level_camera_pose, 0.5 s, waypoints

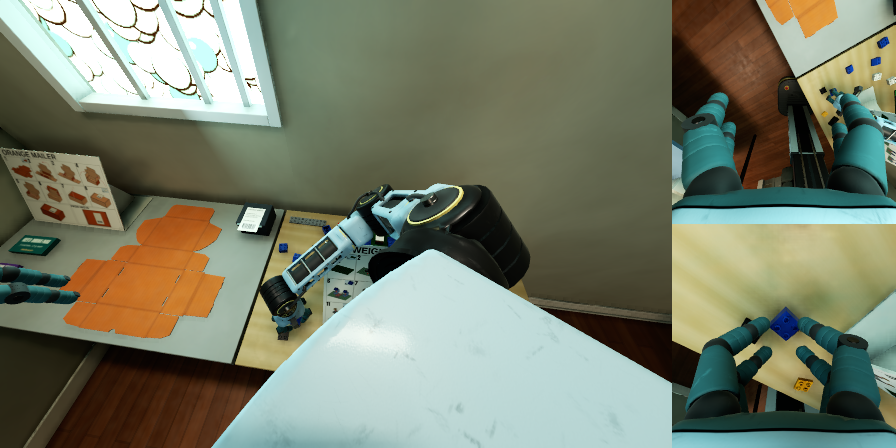R -129 731 170, 0 100 0, 85 -1 53, 28, tips 19 -22 131, 19 22 131, -19 22 131, -19 -22 131. L -413 297 55, 0 100 0, 62 0 79, 112, tips 19 66 131, 19 -66 131, -19 -66 131, -19 66 131. Base. Head -52 54. Camera 1563, 0 81 59, 100 0 0
R468683293500600500585499553028t500500500i500500500m500500500r500500500 L397574264500600500562500579112t500500500i500500500m500500500r500500500 B500500500 E500500

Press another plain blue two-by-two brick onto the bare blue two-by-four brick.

R468686293 E501500
